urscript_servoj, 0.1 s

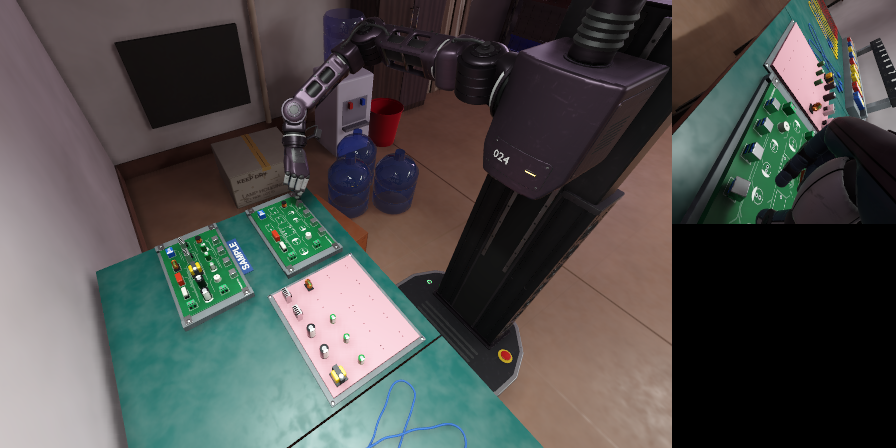R joints 75 88 -105 92 138 -43 -112, 395 -392 59, 31 -5 -95, 20 98 2, 12, tips 13 22 105, 12 57 106, 5 36 62, -9 34 56, -18 33 50. Torso joints 631. Base. Camera 682 225 640, -39 -57 -73, -83 56 1
servoj([1.3134, 1.5335, -1.8381, 1.6064, 2.4042, -0.7515, -1.9610])
rq_move(218)
set_thumb([0.013, 0.022, 0.105])
set_index([0.012, 0.057, 0.106])
set_middle([0.005, 0.036, 0.062])
set_ring([-0.009, 0.034, 0.056])
set_little([-0.018, 0.033, 0.050])
set_torso([0.631])
set_base([0.000, 0.000, 0.0000])

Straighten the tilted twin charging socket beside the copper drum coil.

servoj([1.2850, 1.5562, -1.8390, 1.6311, 2.4604, -0.7594, -2.1709])
rq_move(221)
set_index([0.012, 0.056, 0.106])
set_middle([0.005, 0.037, 0.062])
set_base([0.000, 0.000, 0.0001])
